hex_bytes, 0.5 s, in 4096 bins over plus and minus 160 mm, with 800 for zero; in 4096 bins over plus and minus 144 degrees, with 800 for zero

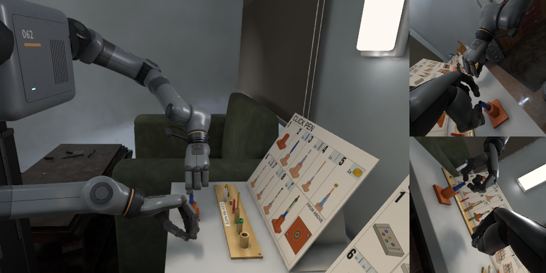R -31 414 557, 56 82 -14, 75 -42 52, 0, tips 16 41 123, 24 52 124, 6 50 124, -13 51 121. L -22 384 704, 4 100 -9, -5 9 99, 6, tips 17 -30 108, 25 -62 109, 6 -44 75, -13 -40 67. Base. Camera 466, 1 30 95, 100 -3 0

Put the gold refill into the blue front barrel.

800800800800800800FFF8008008008008008008008008008008008004526986FC7D5807750EEF800800800800800800800800800800800800800800800
